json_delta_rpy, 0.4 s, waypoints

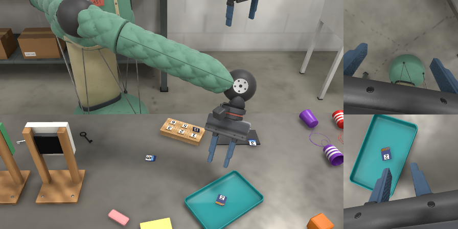R 1095 -140 85, 27 -48 -83, -87 -49 0, 34. L 750 264 280, 0 0 -100, 0 -100 0, 110. Camera 1447 -563 681, -62 46 -63, 59 81 1

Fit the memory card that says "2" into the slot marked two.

{"right": {"position": {"x": 54.0, "y": -22.5, "z": -46.1}, "rotation": {"roll": -9.9, "pitch": -5.5, "yaw": 0.7}}, "left": {"position": {"x": 0.6, "y": -0.1, "z": -0.5}}}
